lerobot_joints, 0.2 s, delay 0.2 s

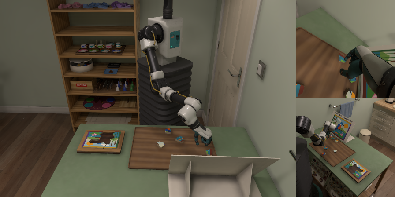R joints 29 8 69 34 -74 -51, 559 -218 70, -2 -1 -100, 70 72 -2, 20, tips 15 23 124, 16 71 125, 6 43 73, -10 40 65, -21 39 58. Torso joints 446. Base. Camera 1179 -1038 898, -71 52 -48, 59 80 -1
{"j1.pos": 29.0, "j2.pos": 7.6, "j3.pos": 68.7, "j4.pos": 33.9, "j5.pos": -74.4, "j6.pos": -50.5, "grip.pos": 20, "thumb_x.pos": 15.1, "thumb_y.pos": 22.5, "thumb_z.pos": 124.0, "index_x.pos": 15.6, "index_y.pos": 70.7, "index_z.pos": 124.6, "middle_x.pos": 6.3, "middle_y.pos": 43.5, "middle_z.pos": 72.8, "ring_x.pos": -10.0, "ring_y.pos": 40.2, "ring_z.pos": 64.7, "little_x.pos": -21.5, "little_y.pos": 39.2, "little_z.pos": 58.4, "t1.pos": 445.6, "forward.pos": 0.0, "left.pos": 0.0, "turn_left.pos": 0.0}

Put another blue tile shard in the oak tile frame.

{"j1.pos": 35.0, "j2.pos": 4.5, "j3.pos": 55.2, "j4.pos": 33.9, "j5.pos": -66.0, "j6.pos": -55.1, "grip.pos": 25, "thumb_x.pos": 15.1, "thumb_y.pos": 19.5, "thumb_z.pos": 124.2, "index_x.pos": 15.5, "index_y.pos": 73.7, "index_z.pos": 124.8, "middle_x.pos": 6.5, "middle_y.pos": 43.5, "middle_z.pos": 74.3, "ring_x.pos": -10.0, "ring_y.pos": 40.2, "ring_z.pos": 66.5, "little_x.pos": -21.1, "little_y.pos": 39.2, "little_z.pos": 60.1, "t1.pos": 445.6, "forward.pos": 0.0, "left.pos": 0.0, "turn_left.pos": 0.0}
